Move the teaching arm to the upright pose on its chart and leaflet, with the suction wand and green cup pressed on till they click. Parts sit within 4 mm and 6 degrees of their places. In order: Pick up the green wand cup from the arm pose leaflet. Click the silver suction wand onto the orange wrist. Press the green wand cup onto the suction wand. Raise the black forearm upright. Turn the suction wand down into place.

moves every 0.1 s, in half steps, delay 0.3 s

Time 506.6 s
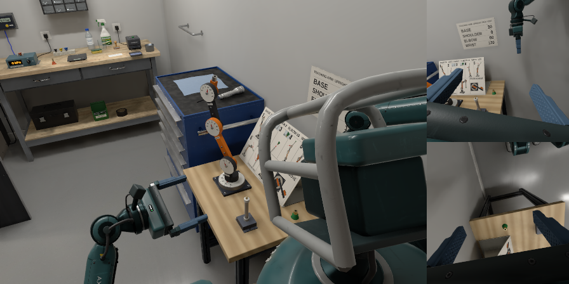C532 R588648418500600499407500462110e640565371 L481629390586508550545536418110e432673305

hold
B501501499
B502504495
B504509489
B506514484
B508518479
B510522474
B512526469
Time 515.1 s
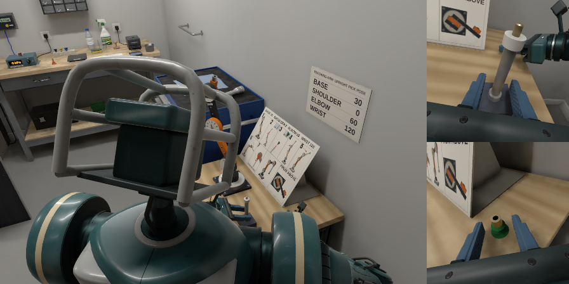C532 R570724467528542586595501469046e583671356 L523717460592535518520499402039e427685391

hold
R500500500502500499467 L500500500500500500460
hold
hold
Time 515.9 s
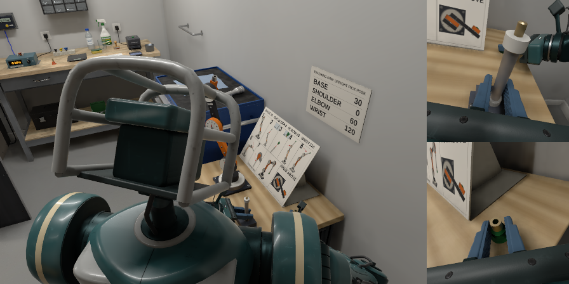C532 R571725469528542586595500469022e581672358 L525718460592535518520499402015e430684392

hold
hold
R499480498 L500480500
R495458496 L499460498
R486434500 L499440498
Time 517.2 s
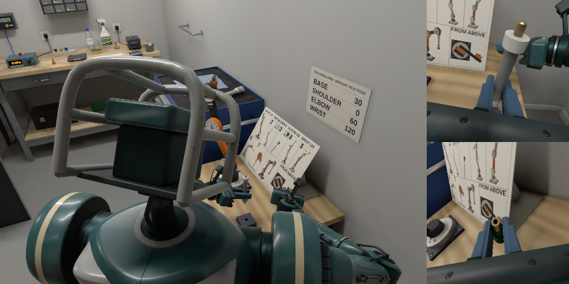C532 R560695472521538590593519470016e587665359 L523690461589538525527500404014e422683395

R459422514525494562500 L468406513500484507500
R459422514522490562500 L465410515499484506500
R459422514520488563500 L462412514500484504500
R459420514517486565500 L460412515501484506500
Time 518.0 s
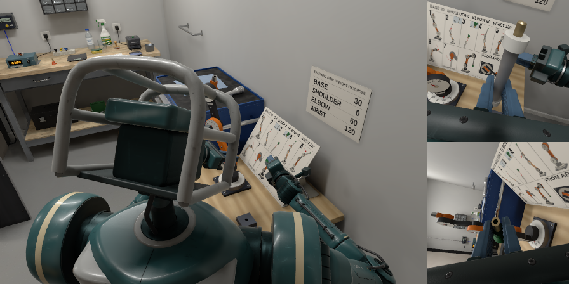C532 R543661478488510599541591496016e584669358 L510651467577546545549504413014e421675406

R460420511506476562500 L452414518501482506500
R461420510500474561500 L452414518501482506500
R461420510499470562500 L452414518501484506500e503440536
R461420510498468560500 L452414518501484506500e501434535
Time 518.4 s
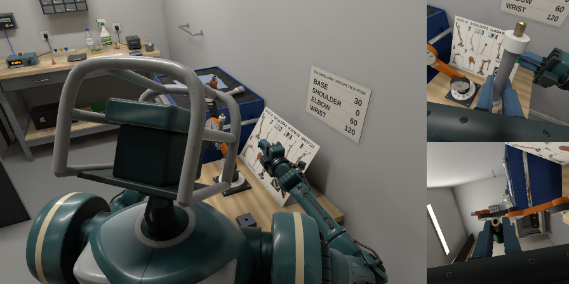C532 R535644480472494596495600504016e582669362 L500633471569549554558507419014e422665414

R461420510497466559500 L454416517501484506500e481420538
R460420508494464555500 L454418517500484504500e472418534
R462420507491460553500 L454420517500484504500e466412528
R462420507490458551500 L457426515502486503500e463418521
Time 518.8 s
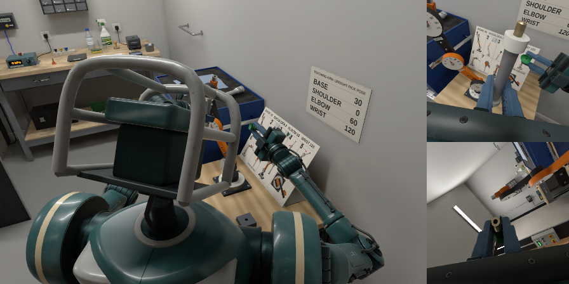C532 R527627482457479588452588497016e582664369 L490615474559551562568511427014e422652422

R467418507487458551500 L461432513502486503500e466422514
R465420508486456549500 L467442511502490503500e479438508
R465420505484454546500 L475452509502492503500e492452505
R463422504482450542500 L479464508501494502500
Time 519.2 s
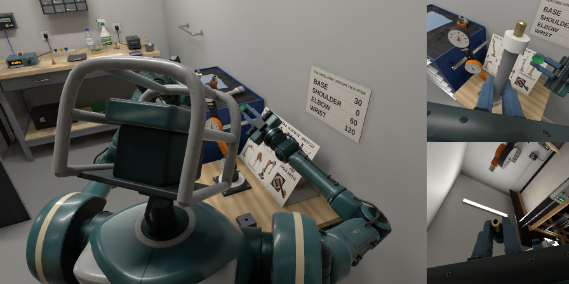C532 R518611484444465575426562473016e587648378 L480598477550552569575513435014e414635428

R463422504481450540500 L484472505
R461422506481448538500 L490482504500498500500
R464424506479448534500
R467428504479450530500
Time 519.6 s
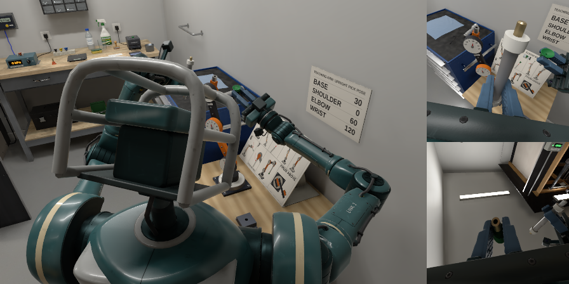C532 R511594485434453559426532441016e586627387 L475589479545553572578515440014e412624429

R469434503479454527500
R473442503482458521500
R476450503485464517500
R480458503487470513500
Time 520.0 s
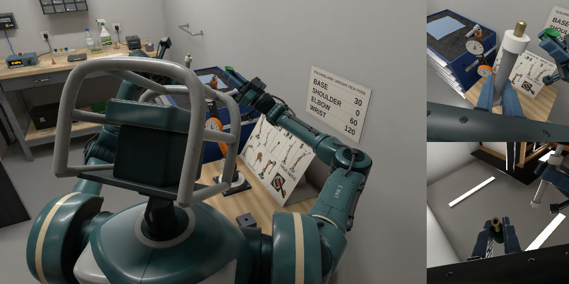C532 R504579486427444541448505415016e577615395 L474587480545553572579515440014e411622429

R483464503490478511500
R488470503493484507500
R490476504494488506500
R494486501
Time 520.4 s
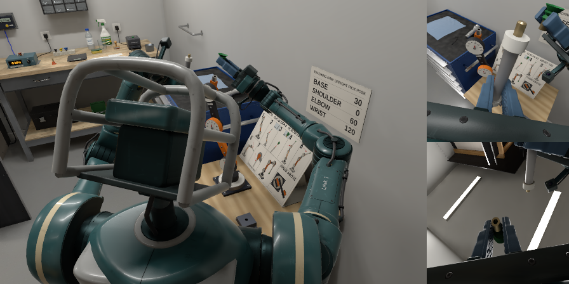C532 R499568487425440528471491405016e566609401 L474587480545553572579515440014e411622429

hold
R500500500500500500500
hold
R500500500
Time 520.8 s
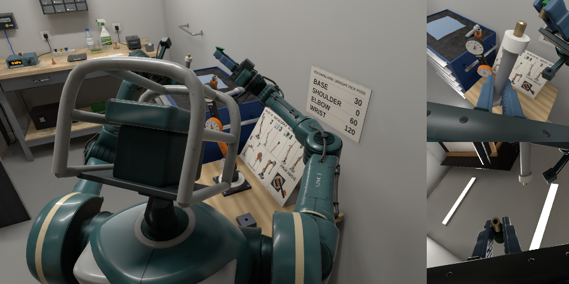C532 R497564487425438525478487403016e561607403 L474587480545553572579515440014e411622429

hold
B500501499
B500503498
B501505496
B502507494
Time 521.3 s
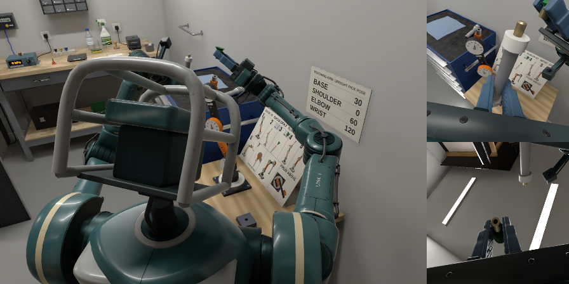C532 R497564487425438525478487403016e561607403 L474587480545553572578515440014e411622429

L500500500 B502509492
B503512490
B503514489
B504516487
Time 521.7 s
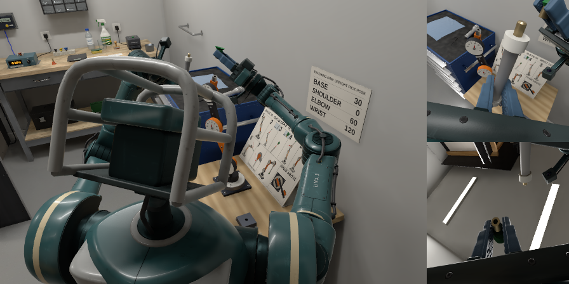C532 R497564488426438526477487404016e560607402 L474587480546553572578515439014e411622431

B504518485
B504520484
B504522482
B505524481
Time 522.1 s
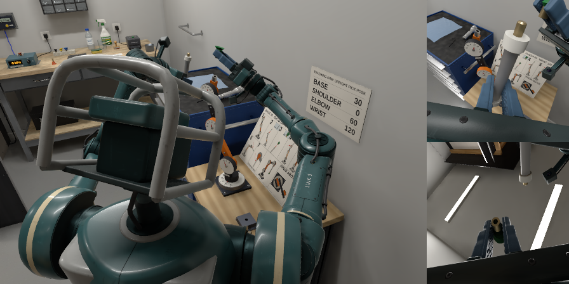C532 R497564490427438528474487404016e557607402 L474587483548553570576515436014e409622435

B506525479
B507527478
B507529476
B507530475
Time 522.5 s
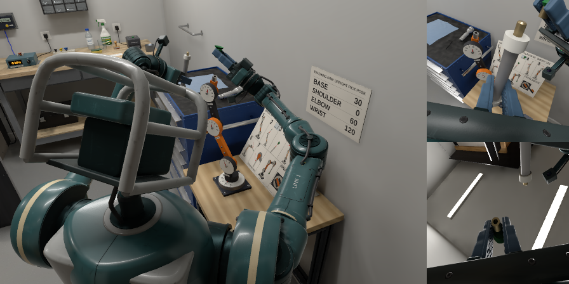C532 R497564492428438532469487406016e552607401 L473587486552553567572515432014e406622442

B507532474
B507533473
B508534472
B508535471
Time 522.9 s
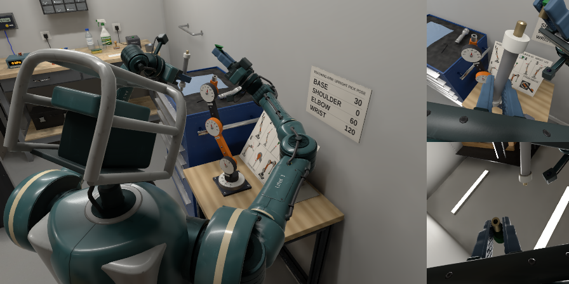C532 R497564495431438537462487408016e546607400 L473587491557553563567515427014e403622451

B509536470
B509538469
B509539468
B509540467
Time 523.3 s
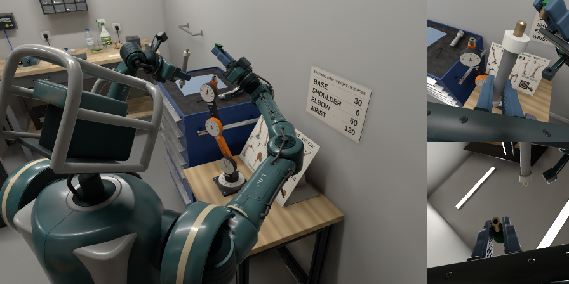C532 R497564499435438544453487412016e536607400 L473587497562553558560515421014e399622466

B509540467
B510540467
B510540467
B510541466
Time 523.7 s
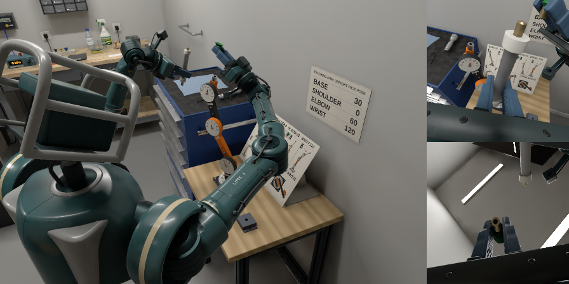C532 R497564503439438549446487417016e529607401 L473587503567553552553515417014e397622476

R500500500500498500500 B510542466
B510542466
B510542466
B510541466
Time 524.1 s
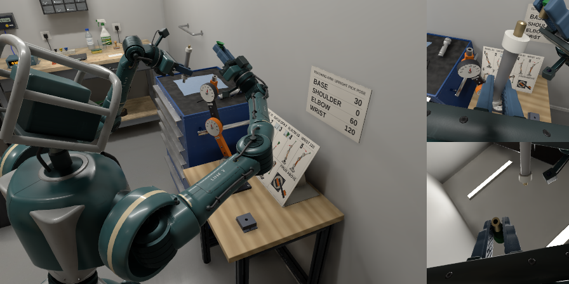C532 R498564507444438555438487422016e520607402 L474587510572553545544515412014e396622490

B510541465
B509541466
B509540467
B509540468
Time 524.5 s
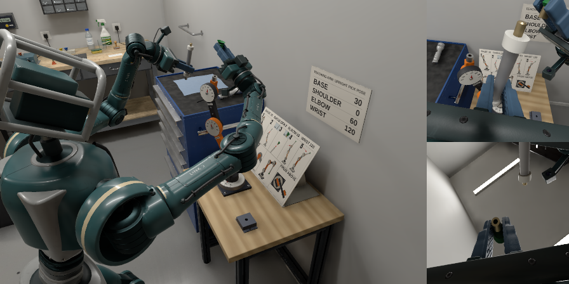C532 R499564511449438560431487428016e510607406 L476587517576553538535515408014e396622505

B510539468
B509538469
B509537469
B508536470
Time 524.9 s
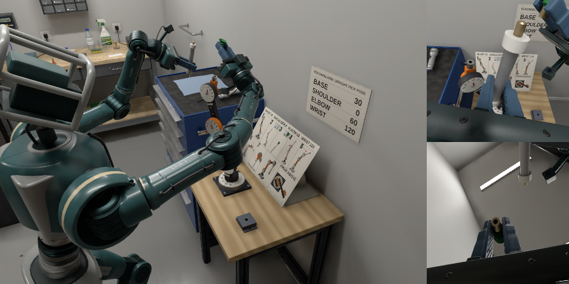C532 R501564515455438565425487435016e501607409 L478587523579553530526515405014e397622519

B508535471
B508534472
B508533473
B507532474
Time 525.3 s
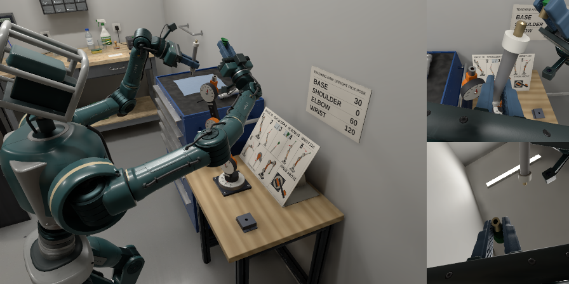C532 R503564518461438568419487442016e494607413 L481587528582553523517515403014e400622532

B507530475
B507528477
B506527478
B505525479
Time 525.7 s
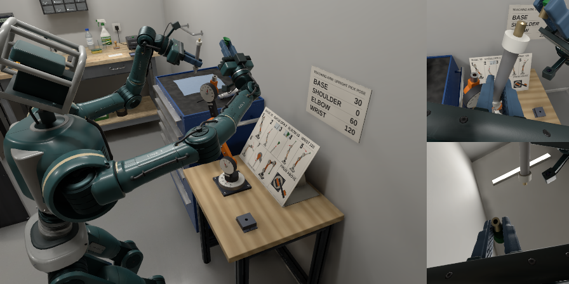C532 R505564521467438571415487449016e487607417 L483587533583553517510515402014e404622543

B505523481
B505521483
B504519485
B504517486
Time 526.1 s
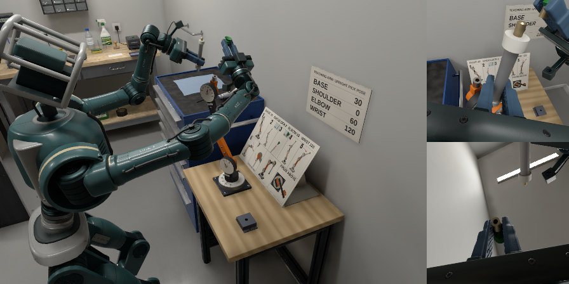C532 R507564523471438573412487455016e482607420 L486587536584553511503515401014e407622552

B504516487
B503513489
B502511491
B502509493
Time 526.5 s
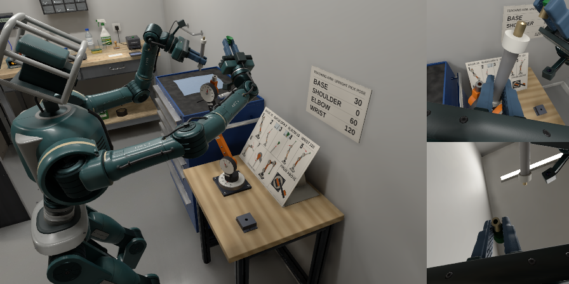C532 R508564525475438574410487459016e479607423 L488587539585552507499515401014e410622558

B501507494
B501505496
hold
hold
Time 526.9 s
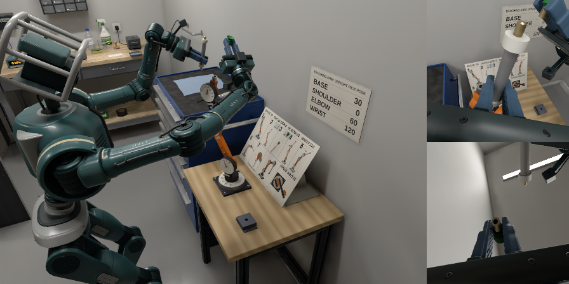C532 R509564526476438575409487461016e477607425 L489587540585553505496515401014e412622562

hold
hold
hold
L513508509
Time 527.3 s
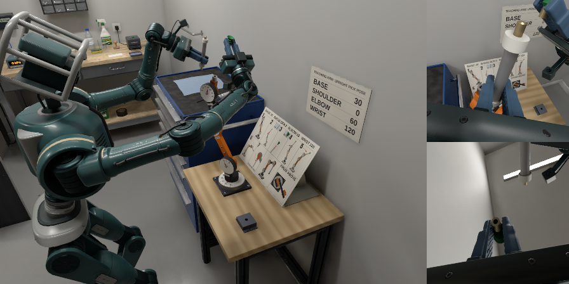C532 R509564526477438575409487461016e476607426 L489587540585553505496515401014e412622563

L526516515
L536522520
L536522520
L536520520501500502500
L535520518
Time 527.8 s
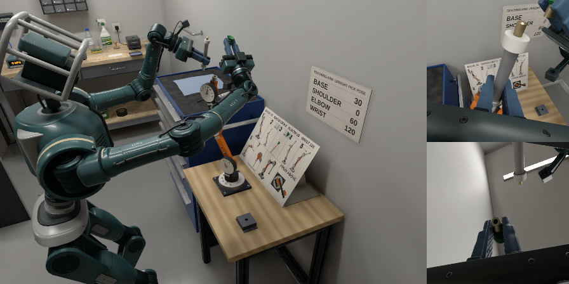C532 R509564526477438575409487461016e476607425 L492589542585553505496515401014e412623563

L531516516
L523514514
L513508509
hold
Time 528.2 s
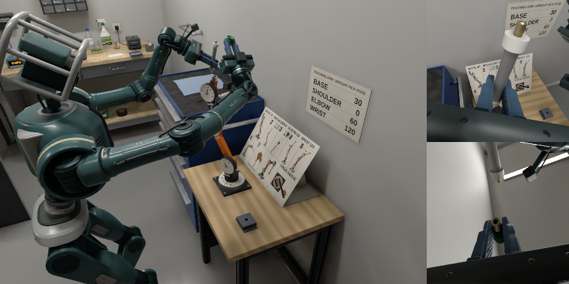C532 R509564526477438575409487461016e476607426 L500594546584554505496516401014e412624562

hold
hold
L500502500498498501500
L498506501
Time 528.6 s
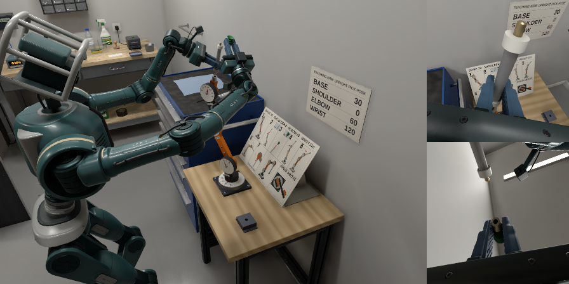C532 R509564526477438575409487461016e476607426 L503596548584553505496516401014e413625562

L498508501498500501500
L498508501
L498506501
L498504501
L498504501
